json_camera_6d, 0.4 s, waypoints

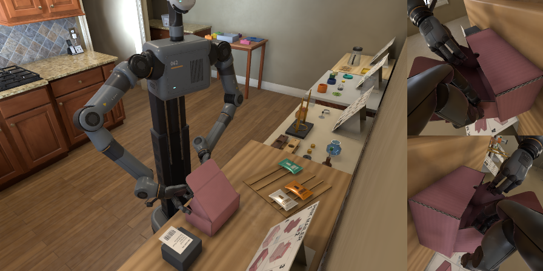R -43 300 1110, 74 60 -30, 62 -45 64, 49, tips 17 14 123, 27 80 124, 6 80 124, -13 41 66. L 71 211 1243, 78 57 -28, 56 -42 71, 0, tips 17 -35 123, 24 -49 124, 6 -52 122, -14 -43 56. Base. Camera 971, -2 -84 -54
{"right": {"position": [-0.043, 0.300, 1.110], "rotation": [-0.244, 0.661, 0.710, 0.623, -0.454, 0.637], "gripper": 0.049, "thumb": [0.017, 0.014, 0.123], "index": [0.027, 0.080, 0.124], "middle": [0.006, 0.080, 0.124], "ring": [-0.013, 0.041, 0.066]}, "left": {"position": [0.071, 0.211, 1.243], "rotation": [-0.284, 0.708, 0.647, 0.562, -0.424, 0.710], "gripper": 0.000, "thumb": [0.017, -0.035, 0.123], "index": [0.024, -0.049, 0.124], "middle": [0.006, -0.052, 0.122], "ring": [-0.014, -0.043, 0.056]}, "base": [0.000, 0.000, 0.000]}

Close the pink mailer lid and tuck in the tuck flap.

{"right": {"position": [-0.048, 0.296, 1.112], "rotation": [-0.250, 0.664, 0.705, 0.604, -0.462, 0.650], "gripper": 0.050, "thumb": [0.017, 0.014, 0.123], "index": [0.026, 0.081, 0.124], "middle": [0.006, 0.080, 0.125], "ring": [-0.013, 0.041, 0.066]}, "left": {"position": [0.071, 0.214, 1.244], "rotation": [-0.283, 0.708, 0.647, 0.562, -0.425, 0.710], "gripper": 0.000, "thumb": [0.018, -0.045, 0.120], "index": [0.023, -0.041, 0.120], "middle": [0.006, -0.051, 0.121], "ring": [-0.014, -0.043, 0.056]}, "base": [0.000, 0.000, 0.000]}
